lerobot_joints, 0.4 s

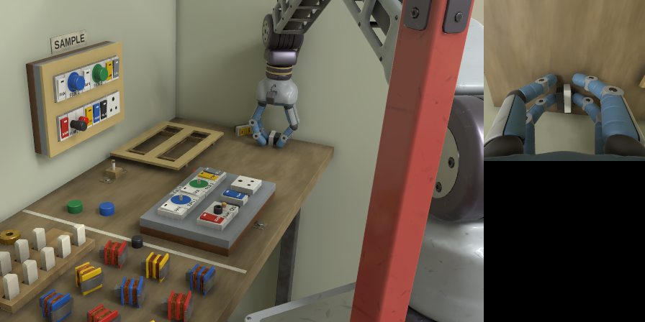R joints 15 61 64 0 55 -65, 989 -185 798, 0 0 -100, 65 76 0, 24, tips 18 -19 147, 18 21 146, -18 20 147, -18 -20 147. Torso joints 381. Base. Camera -35 469 1265, 80 -45 -40, -47 -88 5
{"j1.pos": 15.0, "j2.pos": 60.8, "j3.pos": 64.3, "j4.pos": 0.3, "j5.pos": 54.7, "j6.pos": -64.5, "grip.pos": 19, "thumb_x.pos": 18.5, "thumb_y.pos": -18.9, "thumb_z.pos": 146.5, "index_x.pos": 18.4, "index_y.pos": 20.7, "index_z.pos": 146.3, "middle_x.pos": -18.4, "middle_y.pos": 20.2, "middle_z.pos": 147.1, "ring_x.pos": -18.4, "ring_y.pos": -20.5, "ring_z.pos": 146.8, "t1.pos": 380.7, "forward.pos": 0.0, "left.pos": 0.0, "turn_left.pos": 0.0}

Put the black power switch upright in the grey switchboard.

{"j1.pos": 15.0, "j2.pos": 59.7, "j3.pos": 64.4, "j4.pos": 0.3, "j5.pos": 55.8, "j6.pos": -64.6, "grip.pos": 0, "thumb_x.pos": 18.5, "thumb_y.pos": 0.1, "thumb_z.pos": 138.3, "index_x.pos": 18.4, "index_y.pos": -6.8, "index_z.pos": 134.1, "middle_x.pos": -18.4, "middle_y.pos": -9.6, "middle_z.pos": 132.5, "ring_x.pos": -18.4, "ring_y.pos": 8.7, "ring_z.pos": 132.8, "t1.pos": 380.7, "forward.pos": 0.0, "left.pos": 0.0, "turn_left.pos": 0.0}
